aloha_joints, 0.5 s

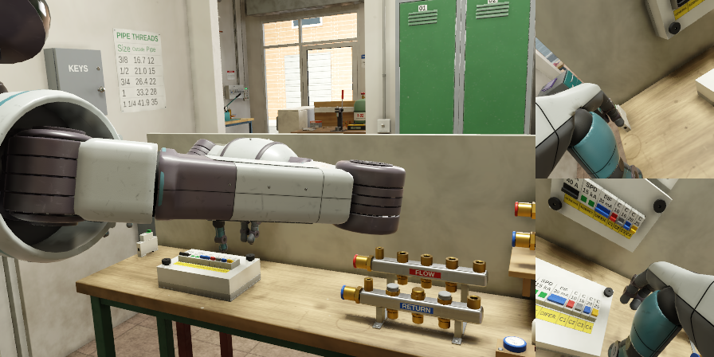R joints 95 48 -82 128 44 -93 88, 624 -121 1034, 0 0 -100, 98 -19 0, 68, tips 21 14 153, 34 102 154, 9 102 154. L joints 115 72 -106 122 53 -58 62, 652 326 1020, 0 0 -100, -100 0 0, 50, tips 21 -9 153, 22 -106 155, 9 -54 93. Torso joints 504. Base. Camera -388 -790 1421, 86 48 -19, 48 -88 -5
[2.012, 1.263, -1.851, 2.130, 0.927, -1.019, 1.079, 0.42, 0.021, -0.009, 0.153, 0.022, -0.106, 0.155, 0.009, -0.054, 0.093, 1.665, 0.842, -1.429, 2.230, 0.770, -1.620, 1.529, 0.57, 0.021, 0.014, 0.153, 0.034, 0.102, 0.154, 0.009, 0.102, 0.154, 0.504, 0.000, 0.000, 0.000]

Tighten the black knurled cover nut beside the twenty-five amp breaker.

[2.011, 1.261, -1.852, 2.127, 0.927, -1.018, 1.078, 0.43, 0.022, -0.009, 0.153, 0.022, -0.107, 0.155, 0.009, -0.054, 0.093, 1.678, 0.989, -1.401, 2.410, 0.841, -1.534, 1.386, 0.59, 0.021, 0.013, 0.153, 0.034, 0.103, 0.154, 0.009, 0.103, 0.154, 0.504, 0.000, 0.000, 0.000]
